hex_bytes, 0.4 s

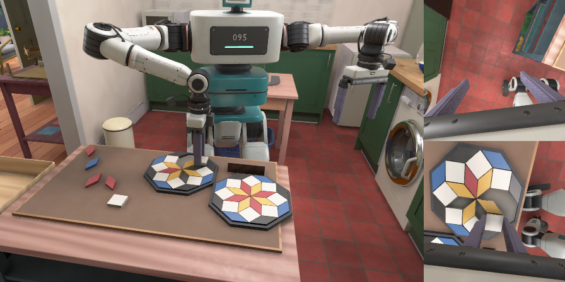R -35 504 818, 0 100 0, 17 0 99, 41. L 475 378 881, 0 100 0, -96 0 -29, 128. Base. Camera 545, 1 48 88, 100 -1 0

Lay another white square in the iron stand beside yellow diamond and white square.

8017FF855800800800B86800800800800800800000800800800
